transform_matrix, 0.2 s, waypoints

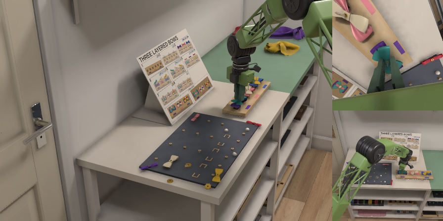R 942 -235 47, 0 0 -100, -100 -3 0, 14. Base. Camera -325 1056 910, 72 -52 -45, -60 -80 -3
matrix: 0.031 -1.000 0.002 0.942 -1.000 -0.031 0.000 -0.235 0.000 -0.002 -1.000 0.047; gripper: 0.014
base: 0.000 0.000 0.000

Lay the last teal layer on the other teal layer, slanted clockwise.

matrix: 0.022 -1.000 0.002 0.942 -1.000 -0.022 0.000 -0.235 0.000 -0.002 -1.000 0.047; gripper: 0.025
